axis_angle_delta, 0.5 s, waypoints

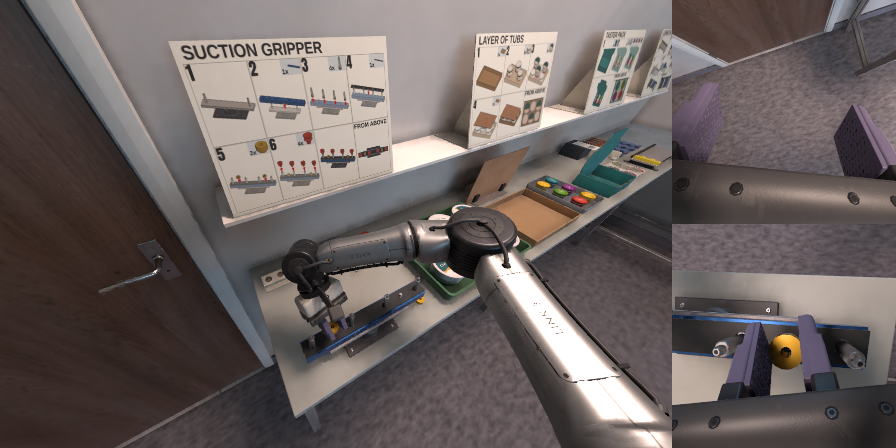R 440 -119 130, -53 -17 -83, -29 96 -1, 25. L 293 457 369, 62 -4 -79, -34 -91 -22, 94. Base. Head -24 42. Camera 236 -34 637, 68 -30 -67, -41 -91 0

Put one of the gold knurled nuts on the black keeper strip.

right position: 0.1 0.0 -0.9; rotation: -0.07 0.08 0.99 0.3; gripper: 0.0
left position: 0.1 -0.1 0.1; rotation: -0.65 -0.61 -0.45 0.1
base: 0.0 0.0 0.0
head: 0.1 0.1
